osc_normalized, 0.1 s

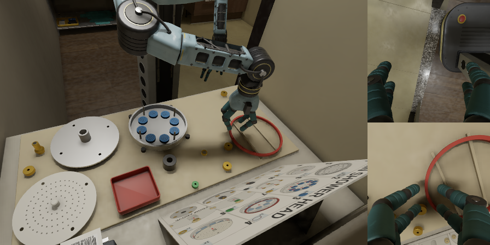R 493 -79 871, 1 0 -100, 62 79 1, 26, tips 19 -21 131, 19 21 131, -19 21 131, -19 -21 131. L 0 310 639, 0 0 -100, 0 -100 0, 112, tips 19 66 131, 19 -66 131, -19 -66 131, -19 66 131. Base. Camera 743 -527 1358, -52 45 -73, 59 80 8

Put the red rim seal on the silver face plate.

[0.003, -0.001, -0.002, -0.002, -0.001, 0.016, 0.54, 0.000, 0.000, 0.000, 0.000, 0.000, 0.000, 0.000, 0.000, 0.000, 0.000, 0.000, 0.000, 0.000, 0.000, 0.000, 0.000, 0.000, 0.000, -1.00, 0.000, 0.000, 0.000, 0.000, 0.000, 0.000, 0.000, 0.000, 0.000, 0.000, 0.000, 0.000, 0.000, 0.000, 0.000]
